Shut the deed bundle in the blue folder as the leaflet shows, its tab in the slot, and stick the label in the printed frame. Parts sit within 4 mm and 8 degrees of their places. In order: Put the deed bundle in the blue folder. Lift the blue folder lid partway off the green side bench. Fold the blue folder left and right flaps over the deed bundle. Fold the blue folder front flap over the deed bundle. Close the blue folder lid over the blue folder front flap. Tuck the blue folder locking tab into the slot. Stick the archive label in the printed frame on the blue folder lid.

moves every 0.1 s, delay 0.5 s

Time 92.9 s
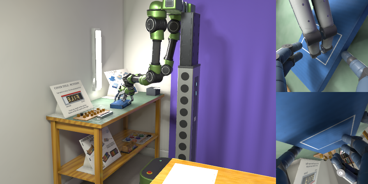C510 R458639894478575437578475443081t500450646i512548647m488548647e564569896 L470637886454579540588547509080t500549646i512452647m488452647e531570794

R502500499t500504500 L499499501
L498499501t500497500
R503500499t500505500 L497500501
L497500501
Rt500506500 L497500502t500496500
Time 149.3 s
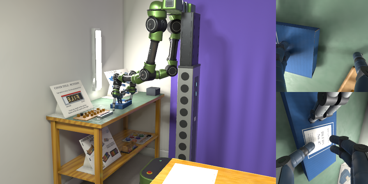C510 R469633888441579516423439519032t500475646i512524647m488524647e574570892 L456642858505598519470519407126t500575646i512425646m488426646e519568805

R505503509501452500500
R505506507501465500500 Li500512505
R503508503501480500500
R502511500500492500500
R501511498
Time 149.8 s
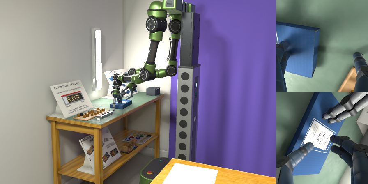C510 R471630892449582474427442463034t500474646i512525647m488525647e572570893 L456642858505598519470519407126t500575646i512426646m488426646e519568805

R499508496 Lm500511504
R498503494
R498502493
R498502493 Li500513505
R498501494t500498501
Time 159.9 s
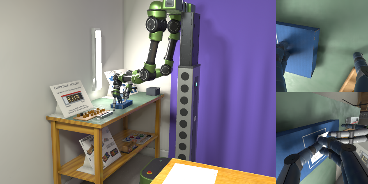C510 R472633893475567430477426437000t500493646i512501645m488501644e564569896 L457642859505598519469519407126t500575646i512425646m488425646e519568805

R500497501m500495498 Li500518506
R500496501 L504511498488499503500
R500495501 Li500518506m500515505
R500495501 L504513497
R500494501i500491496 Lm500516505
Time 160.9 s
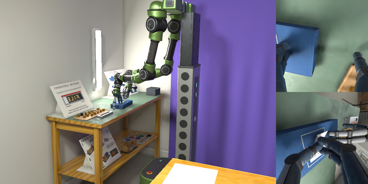C510 R472632893475567431477426437000t500494646i512500644m488500643e564569896 L457641859503599513469513406126t500575646i512425646m488426646e519567807

Rt500509496i500495498m500497499
Rt500510495i500494498
Ri500494497m500496498
Rt500508496i500496498m500498499
Rt500503499i500499500m500501501
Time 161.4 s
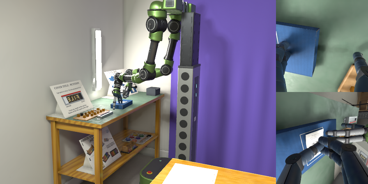C510 R472630893475567430477426437000t500496645i512502645m488502644e564569897 L457641859503599513469513406126t500575646i512426647m488426647e519567807

Rt500501499i500501500m500503501
Rt500501499i500501500m500503501 Lm500514505
Rt500501499
Rt500502499i500499500m500501501
R499500501i500499500
R498501501
hold
Rm500499500
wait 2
R500500500
hold
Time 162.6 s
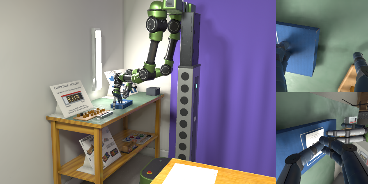C510 R472630893475567430477426437000t500495645i512503646m488505646e563568897 L457641859503599513469513406126t500575646i512426647m488426647e519567807

hold
hold
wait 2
Li500517506m500514505
hold
hold
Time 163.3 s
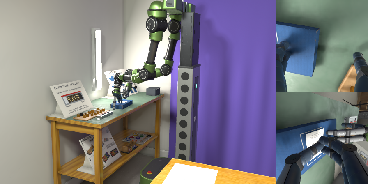C510 R472631893475567430477426437000t500495645i512503646m488504646e563568897 L457641859503599513469513406126t500575646i512426647m488426647e519567807

Li500517505
Lm500513504
hold
hold
Lm500513504
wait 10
Lm500512504
hold
hold
Li500516505
hold
hold
hold
hold
hold
hold
hold
hold
Ri500500499
Ri500500499
Ri500499500
R500500500500501500500i500500501
R502498496501512499500t500498499i500503501m500503500
R505495490503529498500t500489500i500512501m500511501
R507493485505543496500t500480500i500520501m500519501
R508492483506550495500t500481501i500520501m500518501
R507495484505551494500i500513500
R505499485505551493500
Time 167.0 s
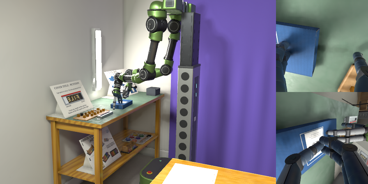C510 R472630893473567431475426437000t500495645i512504646m488504646e564569896 L457641859503599513469513406126t500575646i512426647m488426647e519567807

R502504487504551491500
R500508488503551490500 Li500517505
R499511491502541492500
R499512494501527495500
R499513498500513497500
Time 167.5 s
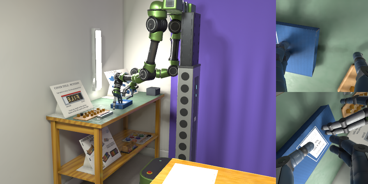C510 R474628887442575468434434464033t500474646i512525647m488524647e580570892 L457641859502599513469513406126t500575646i512426647m488426647e518567807

R499513500 Li500517505m500512504
R497511502
R494507502
R493504503
R493503503
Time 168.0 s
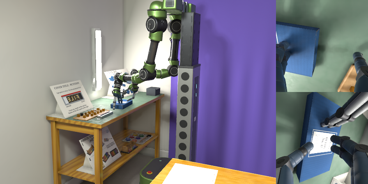C510 R474632884442582502418442502035t500474646i512525647m488525647e577570892 L457641859503599513469513406126t500575646i512426646m488426647e519567807

R493502503
R494502503
R494502503t500497501
R494502502
R494502502t500496501
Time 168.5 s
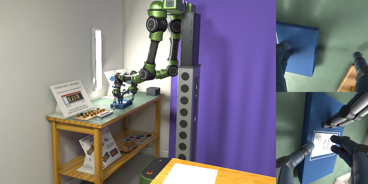C510 R472635885443582502418443503032t500476645i512525647m488525647e575570892 L457641859502599513469513406126t500575646i512426646m488426646e518567807

R493502503
Rt500497501
Li500518506
hold
Lm500513504
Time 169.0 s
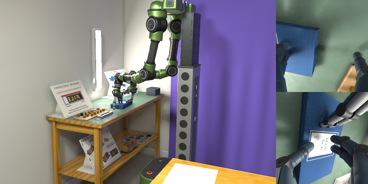C510 R471635886443582502418443503034t500474645i512525647m488525647e573570892 L457641859502599513469513406126t500575646i512426646m488426646e518567807

hold
Rt500499501
hold
Rt500500502
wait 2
Rt500500501 L503514497492501501500
R495502502 L503515497493501501500
R495501502
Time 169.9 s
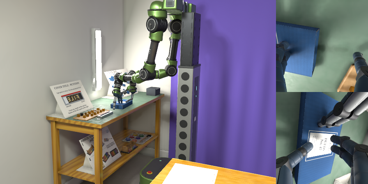C510 R470634886444583502417444504035t500473646i512525647m488525647e572570891 L457641859502599512469512406126t500575646i512426646m488426646e518567807

R495500502 L503515496493500501500i500518506
R495500502t500501500 L503515496493500501500
R496499503t500502499 L503515496494500501500m500512505
R496499503t500503499 L503515496494500501500i500519506
Rt500504499 L503515496494500501500m500513505
R497498502501500501500t500506499 L504515496
R497497503501501501500 L504515496493500500500
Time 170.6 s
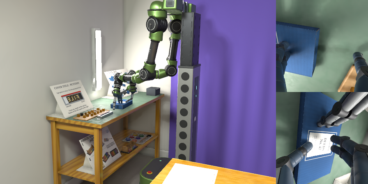C510 R470634886444583502418444504037t500471647i512525647m488525647e572570891 L457641859503599515469515406126t500575646i512426646m488426646e519567807

R497496503501502501500t500508498 L504515497493500500500i500520506m500514505
R497496503501503501500t500509498
R497496503501504501500 Lm500515505
R496496503501504501500t500509498 Li500520506
R496497503t500509498 Li500521506
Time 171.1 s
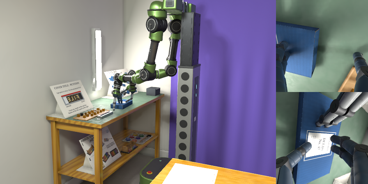C510 R470633886443582502418443504039t500470647i512525647m488525647e572570891 L457642859504598517469518407126t500575646i512425646m488425646e519568806

R496498503t500509498
Rt500510498
Lm500515504
hold
Rt500510498 Lm500515504
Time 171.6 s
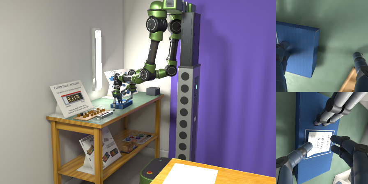C510 R470632886444582506418443508037t500472646i512525647m488525647e572570891 L457642859504598518469519407126t500575646i512425646m488425647e519568806

R496499503501500501500
Rt500510497 Lm500515505
R496499503501503501500
R495497503501506501500
R495496503501508501500t500508498 Li500521506
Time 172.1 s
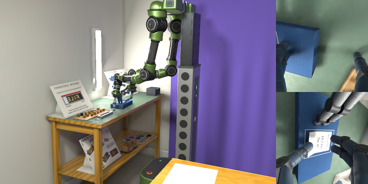C510 R470632886444582506418443509035t500473646i512525647m488525647e572570891 L457642859505598518469519407126t500575646i512426646m488426646e519568806

R495496504501509501500
R495496504501509501500t500505499
R495496503500510501500
R497497502500507501500t500499501
Rt500497501
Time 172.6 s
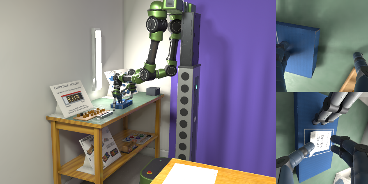C510 R469631887444583509418444513032t500477644i512525647m488525647e571570891 L457642859505598518469519407126t500575646i512426646m488426646e519568806

Rt500496502
Rt500496501 Lm500516506
Rt500496501
Rt500496501
Rt500496501
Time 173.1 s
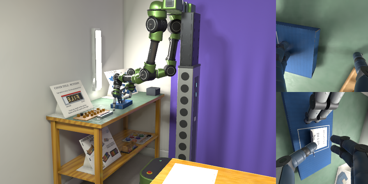C510 R468629888445582516421443522028t500480644i512525647m488525647e570570891 L457642859505598518469519407126t500575646i512426646m488426646e519568806

Rt500496501
R497501502500502499500
R493500504500504499500t500497500
R492502505499506497500
R494505504499506496500 Li500522506
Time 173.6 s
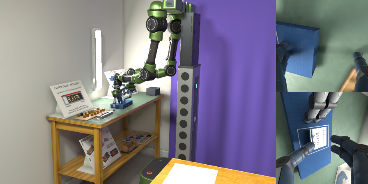C510 R468629888445582516421442522032t500476645i512525647m488525647e570570891 L457642859505598519469519407126t500575646i512426646m488426647e519568806

R499510503498505495500t500497501 Lm500517505
R502514501498504495500
R504513500499502496500t500499500
R504512499499501497500t500501500
R503509499 Li500521506
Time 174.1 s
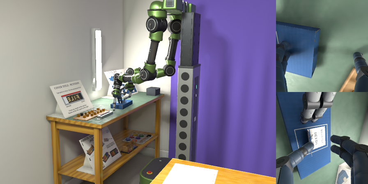C510 R466629889448583518421445527032t500476645i512525647m488525647e567569891 L457642859504598519469519407126t500575646i512426646m488425647e519568806

hold
Rt500501500
hold
hold
R501502499t500505500i500495500m500495500
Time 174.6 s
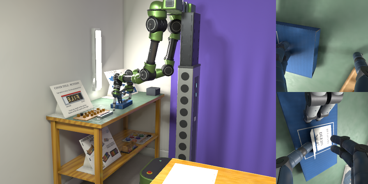C510 R468634889453587518419450531035t500473646i512525647m488525647e565569891 L457642859505598519469519407126t500575646i512426647m488426647e519568806

R502503499
R503503499t500505500i500495500m500495500
R504502499t500505500i500495500m500494500 Lm500516504
R504502499t500505500i500495500m500495500
R504503498t500505500i500495500m500494500 Li500520506
R503503498t500505500i500495500m500494500
R503503498t500505500i500495500m500494500 Lm500515505
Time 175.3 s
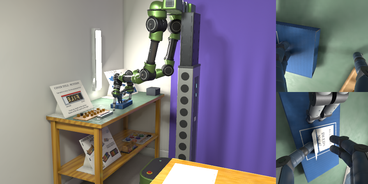C510 R468635889453587518419450531026t500478645i512522647m488521647e565569891 L457642859505598519469519407126t500575646i512426647m488426647e519568806

R504503499t500505500i500495500m500494500
R504502499t500505500i500495500m500494500
Rt500505500i500495500m500494500
Rt500505500i500495500m500495500
Rt500504500i500494500 Lm500516506
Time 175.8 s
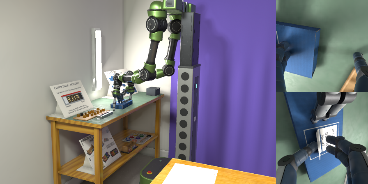C510 R470636888453587518419450531012t500485645i512515647m488513647e567569891 L457642859505598519469519407126t500575646i512426646m488426646e519568806

Rt500505497i500496498m500495497 Li500521506
Rt500514492i500489494m500486493
Rt500523485i500483490m500480489
Rt500525485i500482490m500478489
R500501500
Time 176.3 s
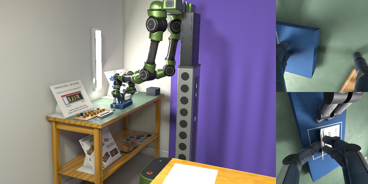C510 R471637888453587518419450531000t500492646i512508647m488507648e568569891 L457642859505598518469519407126t500575646i512426646m488426646e519568806

Rt500523486i500482491m500479489
hold
R500499500t500522487
R500498500
R500497500
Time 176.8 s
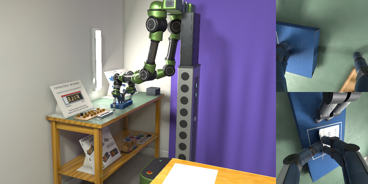C510 R471637888453587518419450531000t500494644i512506646m488506647e568569891 L457642859505598519469519407126t500575646i512426646m488426647e519568805

R499496500500500499500t500520489i500484492m500481490 Lm500517505
R499496500t500515492i500488494m500485492
R499496500t500516492i500487494m500484492
R499496500499500499500t500515492i500488494
hold
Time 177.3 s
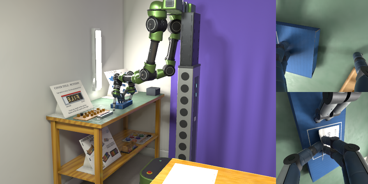C510 R471636888453587518419450531000t500495644i512506646m488506646e568569891 L457642859505598519469519407126t500575646i512426646m488426647e519568805

R500498500m500485493
R500499500t500518490i500486493m500483491
Rt500520489i500484492m500481490
Rt500522486i500482490m500479488
hold
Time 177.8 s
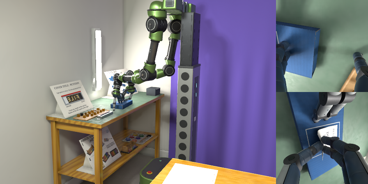C510 R471635888454587518419451531000t500494644i512506646m488506646e567569891 L457642859505598519469519407126t500575646i512426647m488426647e519568805

Rt500522487
hold
hold
R499497501501500503500
R497494501502500505500
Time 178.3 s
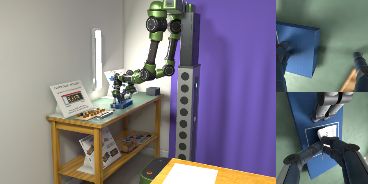C510 R471634888454587517418451531000t500495644i512506645m488506646e567569891 L457642859505598519469519407126t500575646i512426646m488426647e519568805

R495492502503500506500t500519489i500484492m500481490
R494491502502500506500t500514492i500488494m500485492
R495492502
R496492501501500503500
R498493501t500515493m500486493
R499495500
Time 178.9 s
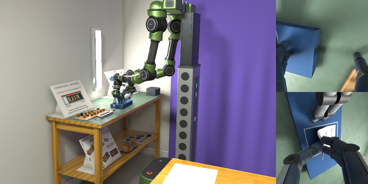C510 R470633888451585519421447530000t500495644i512506645m488505646e568569891 L457642859505598519469519407126t500575646i512426647m488426647e519568805

R499495500
R499495500
R499495500500500501500
R499496500
hold
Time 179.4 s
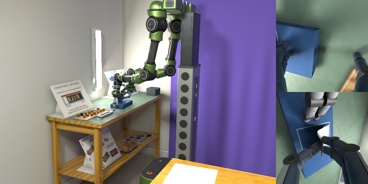C510 R468630889447582520423443529000t500494644i512506646m488505646e570569891 L457642859505598519469519407126t500575646i512426647m488426647e519568806

hold
hold
hold
Li500521507
hold
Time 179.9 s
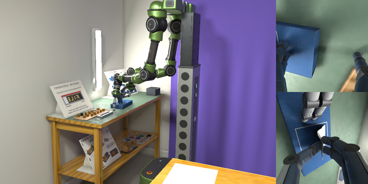C510 R468628889447582520423443529000t500494644i512506646m488505646e570569891 L457642859505598519469519407126t500575646i512426647m488426647e519568806

hold
R501500501503500507500 L504507496i500521506
R502501501505500514500 L504501496
R505504500507500519500 L503495496
R506506499508499520500 L502489497m500515504
R508508498508499519500t500517491i500485492m500484492 L496482501495500502500
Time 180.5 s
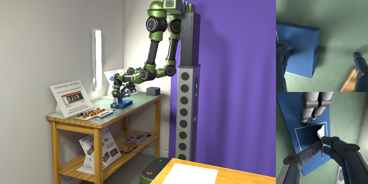C510 R468627889446582520423443529000t500494644i512506646m488505646e570569891 L457642859505598519469519407126t500575646i512426647m488426647e519568806

R507509498507499518500t500519489i500483491m500482491 L489476509498500501500i500510502m500506501
R506507499t500518490 L484474522502500499500i500498499m500493498
R503504500502500507500t500516492i500485493m500485493 L484476533505500498500i500485496m500487497
R501501500t500514493i500486494m500486494 L490484539507500498500i500483495m500487497
Rm500486493 L498492540506500498500i500487496
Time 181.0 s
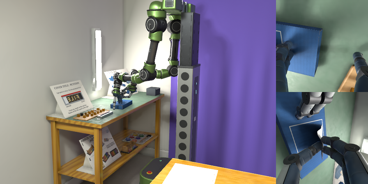C510 R469629889431567527437426524000t500494644i512506646m488505646e582570893 L457639859504599514469515406120t500575646i512438651m488437650e519568806

Ri500486493 L506499537505500499500i500493497m500496498
L510502531504500499500
L509502520m500499499
hold
hold
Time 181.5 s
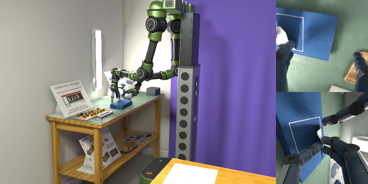C510 R470631889422556529448417519000t500494644i512506646m488505646e587570894 L452630870506598519470520407126t500575646i512431649m488428648e512565814

hold
hold
hold
hold
R502500499
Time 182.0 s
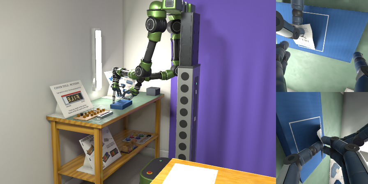C510 R470631889422556529448417519000t500494644i512506646m488505646e587570894 L454631880507597523470524408126t500575646i512426646m488426646e511563818

hold
hold
R501499499
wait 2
R500497496500499501500
R500495492 L500500499
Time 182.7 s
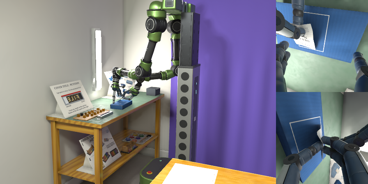C510 R470631889422556529448417519000t500494644i512506646m488505646e587570894 L454631880507597523470524408126t500575646i512426646m488426646e511563818

R499497489 L499502494498500501500
R499501489500499499500 L498505489497500501500
R500505492499499497500 L498508484495500502500
R501507495499499496500 L498509483495500502500
R502507498498500495500 L498508482494500502500
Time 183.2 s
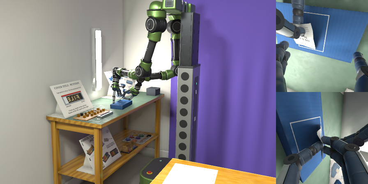C510 R470630888422555529448417519000t500494644i512506646m488505646e588569894 L454631880507597523470524408126t500575646i512426646m488426646e511563818

R502507499498500495500 L498507484495500502500
R502507499498500494500 L499505488496500501500
R502506499498500494500
R502504499
hold
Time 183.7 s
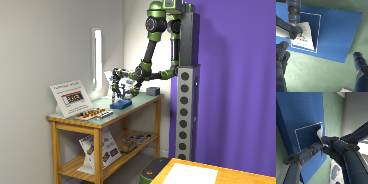C510 R470631885423558528445418519000t500494644i512506646m488505646e585570894 L453634875505598518470518407126t500575646i512426646m488426646e512564817

hold
hold
hold
hold
R500500500 L501504499
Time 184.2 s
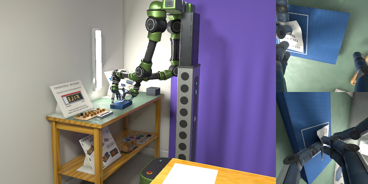C510 R471634885428564526440423522000t500494644i512506646m488505646e583570893 L452635871504599513469514406126t500575646i512426646m488426646e512564816

R500500501500499500500 L501508499
R500500501500498500500 L501510499
L500510499
R500499500500498500500 L501510499
L501509500
L501508500
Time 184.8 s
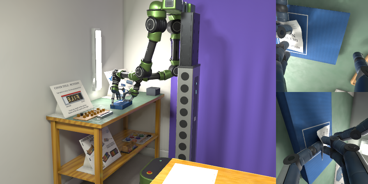C510 R470634885428564526439423521000t500494644i512506646m488505646e583570893 L453637871504599513469514406126t500575646i512426646m488426646e512564816

R501500500 L500507500
L501506499
hold
Lm500502501
Li500503502
